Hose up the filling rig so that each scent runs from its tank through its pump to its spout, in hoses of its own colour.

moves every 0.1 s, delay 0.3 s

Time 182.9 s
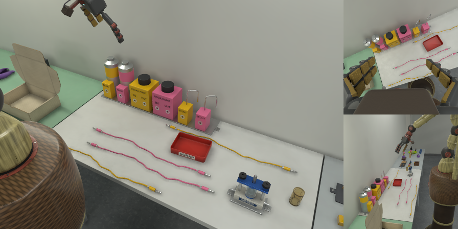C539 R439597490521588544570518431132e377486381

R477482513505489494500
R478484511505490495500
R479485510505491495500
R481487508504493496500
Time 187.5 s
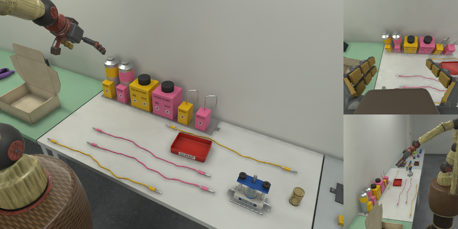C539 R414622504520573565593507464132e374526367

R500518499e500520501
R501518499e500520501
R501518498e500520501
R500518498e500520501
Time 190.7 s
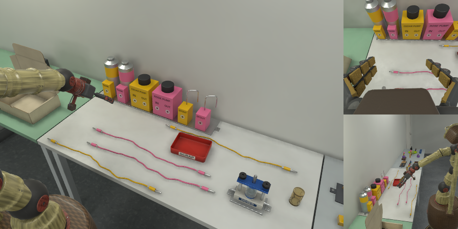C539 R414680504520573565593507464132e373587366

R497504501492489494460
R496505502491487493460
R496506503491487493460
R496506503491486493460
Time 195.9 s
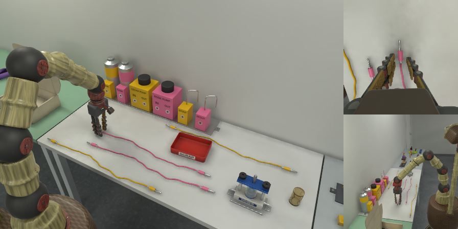C539 R407734510493600504550500587033e391599429

hold
hold
hold
hold
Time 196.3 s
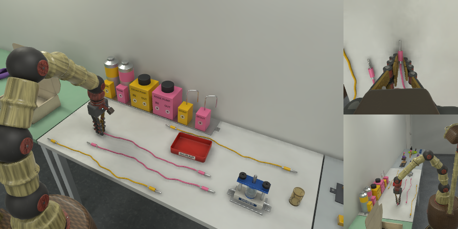C539 R407734510493600503550501587013e391599429

hold
hold
hold
hold
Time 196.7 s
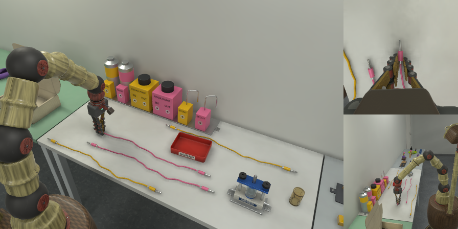C539 R407734510493600504550500587012e391599429

hold
R501491500
R501479500
R501465499501501500500
R500457499502502499500
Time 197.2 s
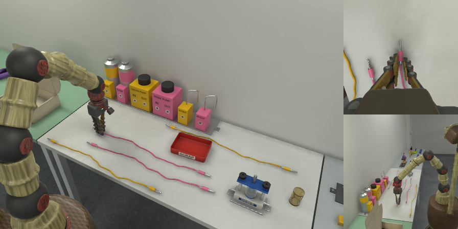C539 R407734510493600504550500587012e391599429

R500451502504504499500
R500449504506506498500
R501452507508509498500
R501459508510512497500
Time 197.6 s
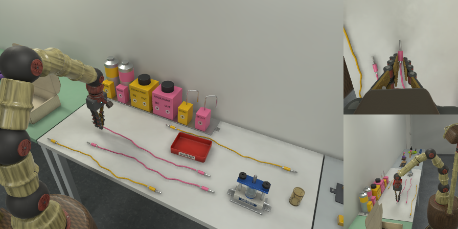C539 R407724511493600506551499586012e389594421

R501469510512513497500
R501477510513513498500
R502483510513513500500
R502485511512513500500
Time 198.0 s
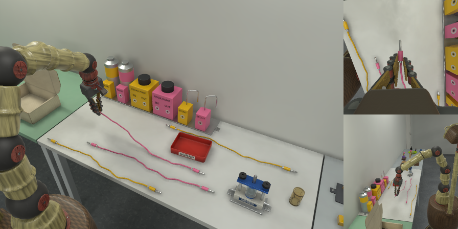C539 R407702514498598519562486577012e385589408

R501488511510514501500
R500489512509515503500
R501490513508516505500
R502492513507516506500
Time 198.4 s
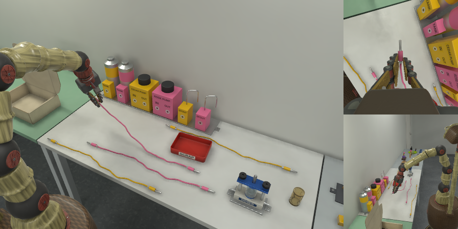C539 R407695518505594534574474562012e382587400

R502494513506515507500
R501496513505515507500
R501498513503516508500
R500500512501516509500
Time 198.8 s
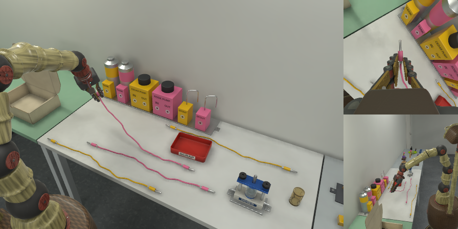C539 R408691525509589545589472537012e382587399

R501503513500516509500
R501506512499516508500
R501510512497515508500
R500513511496515508500
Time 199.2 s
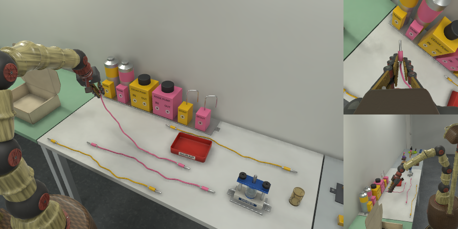C539 R408691531510588546597482514012e382588404

R501517511494515508500
R501520510493514507500
R501524510491513506500
R501527509490513506500
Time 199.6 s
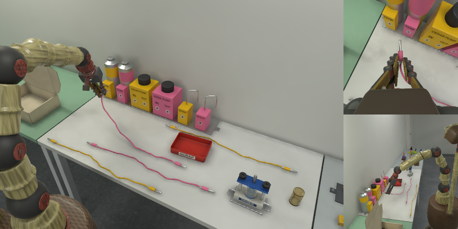C539 R408695536509591541600493494012e384591414

R502528511489513505500
R503528513489513504500
R505527516491511504500
R508524518493509503500
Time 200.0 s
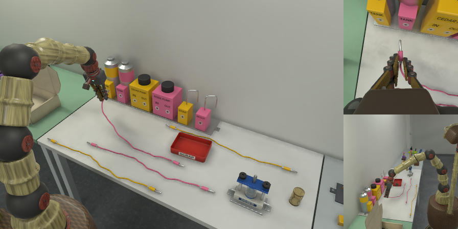C539 R408707542507596526596501471012e387597429

R509516517495506502500
R508508514
R505502507500501500500
hold
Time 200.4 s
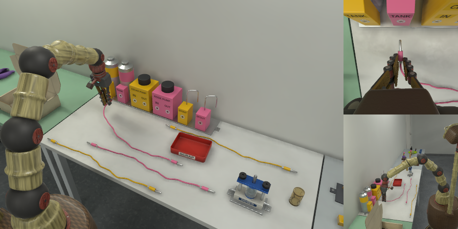C539 R411719549504599510589501455012e390607447

hold
hold
R502499504
R505499509
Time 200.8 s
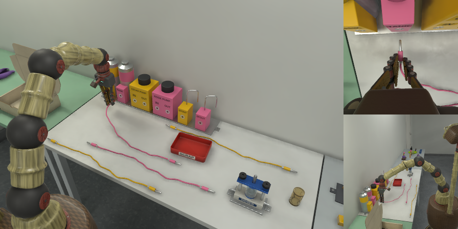C539 R413722554504600507588500452012e392611452

R507499511
R507499510
R506498510
R505497509
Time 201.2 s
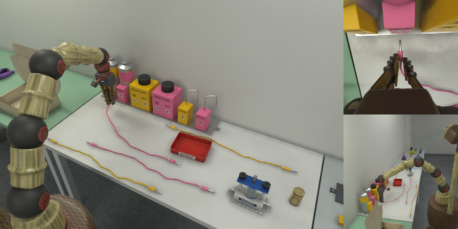C539 R414722556504600507588500453012e392613454

R503498505
R502498501
hold
hold
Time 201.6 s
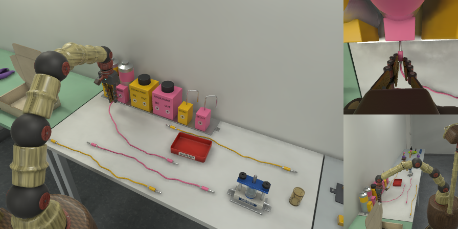C539 R416722560504600507588500452012e394616458

hold
hold
R500497498
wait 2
R502497503
R505496507
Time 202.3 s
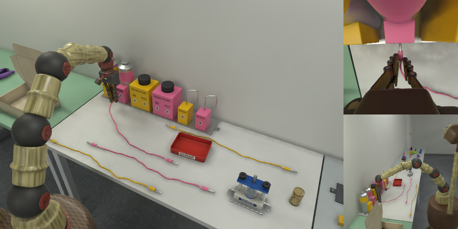C539 R417722561504600507588500453012e394616458

R506496509
R507495511
R509495515
R510494517
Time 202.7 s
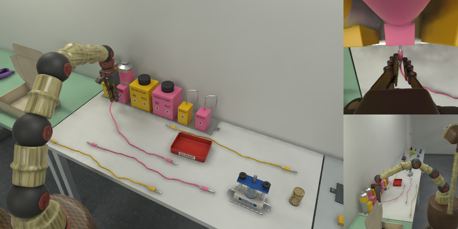C539 R417722562503600506588500453012e395618459

R510493517
R511492519
R510493518505500498500
R509494515
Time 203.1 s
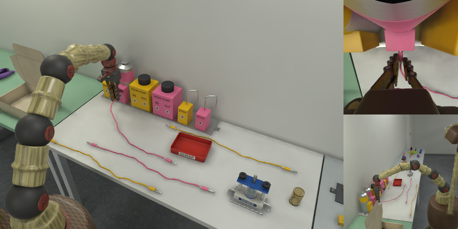C539 R418722564502600503588500453012e396622463

R508496513
R506497510
R505496508
R505494508
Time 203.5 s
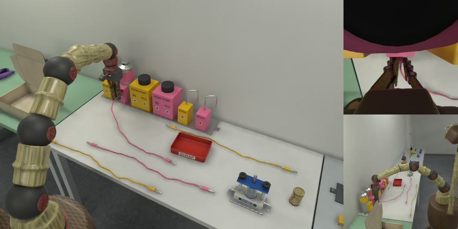C539 R420722567502600503588500453012e397625466

hold
hold
hold
hold
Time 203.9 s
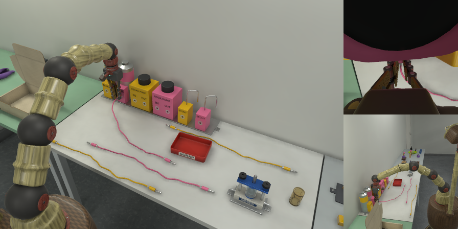C539 R420722567502600504588500453012e397625466

R503495504
R501495501
R500496499
R499496497503500498521
R499496496
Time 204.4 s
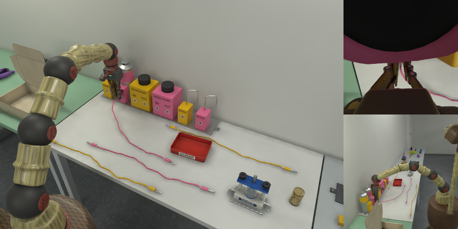C539 R420723567503600505588500453012e397624465

hold
hold
hold
R500498498500500500500
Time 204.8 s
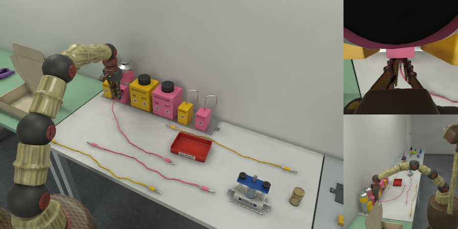C539 R420723567504600507588500453012e396622463

R500500499
hold
R500497498
R499488492502499500500
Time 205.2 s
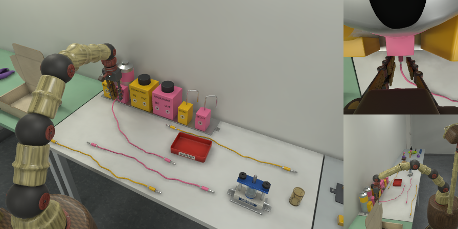C539 R420722567504600507588500453033e396621462

R499479485504497499500
R502474478507495497500
R507476475510492495500
R511482477512490493500
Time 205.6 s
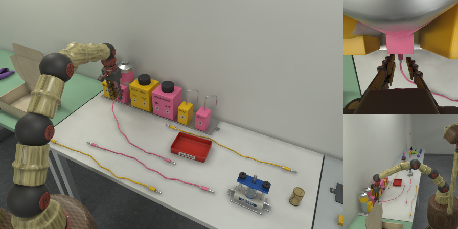C539 R419720565504600509589500454033e396619461

R514486479513490492500
R516490481512490492500
R517492481512490492500
R518494481511489490500
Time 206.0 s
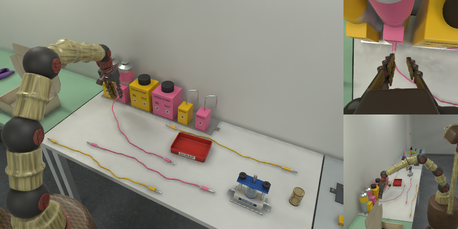C539 R423711555510596525594499465033e393606444

R520494481510489489500
R522494480509488488500
R524494480507488488500
R526495480504488487500
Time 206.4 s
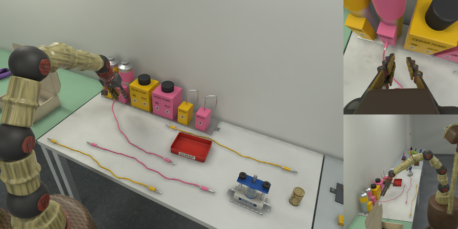C539 R429709549516589542597492478033e392598429

R528496480502488486500
R529497480499488486500
R530497480497488486500
R531498481495488486500
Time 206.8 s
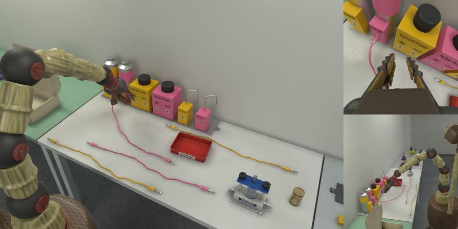C539 R441707540524580556596474497033e392595419

R532498482494489487500
R531498483493489488500
R531499483492488489500
R531499484490488491500
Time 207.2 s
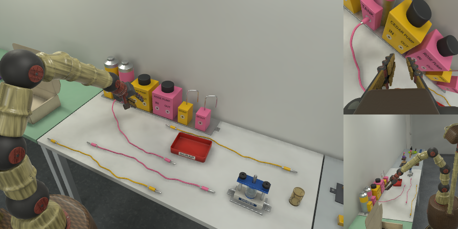C539 R454706532529577557588455516033e394594415

R532500485489488493500
R531501487488488495500
R530502488487487497500
R529502489487487500500
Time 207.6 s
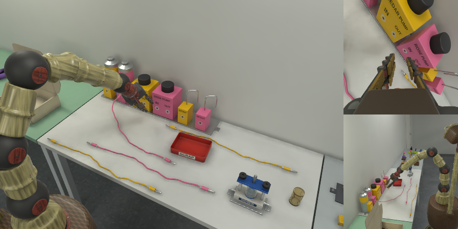C539 R467706525531580552576447537033e398594414

R528502491487488502500
R526502493487489504500
R524502494487489505500
R523503495487489506500
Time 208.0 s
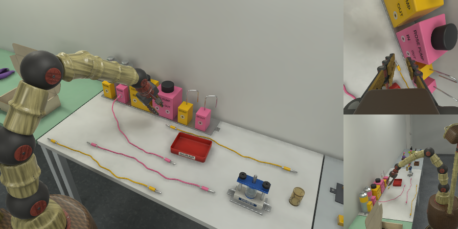C539 R480708521523588541565454561033e405596418

R522505496487489507500
R521507496488490508500
R519508496490490507500
R515511496492492506500
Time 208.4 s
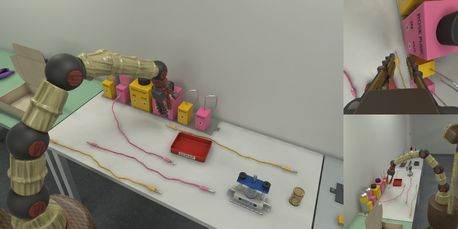C539 R489710519511595528557471577033e417603426

R510512497494494504500
R504508498
hold
hold
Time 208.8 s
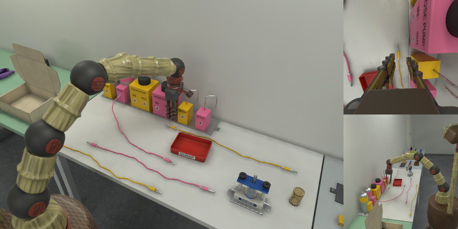C539 R498715517496599511547492588033e430613435

R499498499500500500500
hold
hold
hold
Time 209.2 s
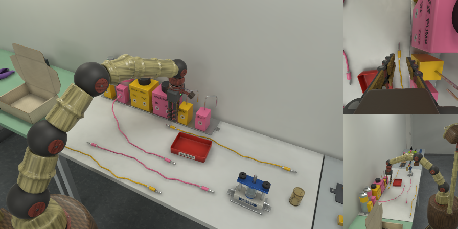C539 R499716517496599510545493589033e432615437

hold
R498498500
R497498500
hold
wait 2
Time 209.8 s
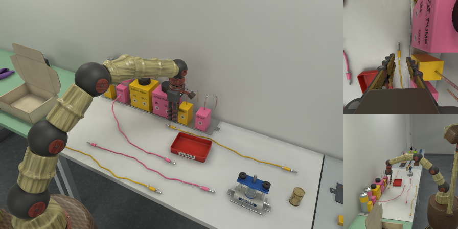C539 R499716517495599510545493589033e432616437

R502508498499502500500
R505518496498504501500
R506526495498504502500
R505527496499503501500
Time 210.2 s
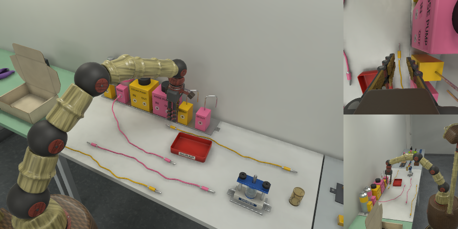C539 R499716517495599510545493589033e432616437

R502524497
R499520498
R498514499
R499510500
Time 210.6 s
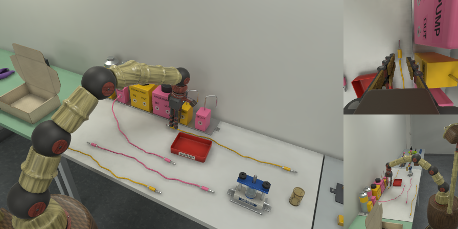C539 R501728516494600508550497586033e436621440

R499504500
R499502500500500500467
hold
hold
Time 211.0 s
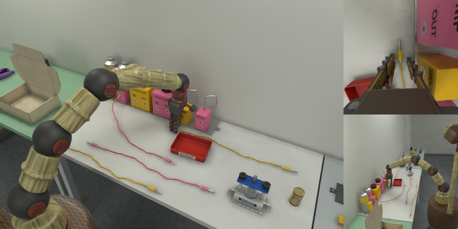C539 R501734515494600508550496586033e437623441

hold
hold
hold
hold
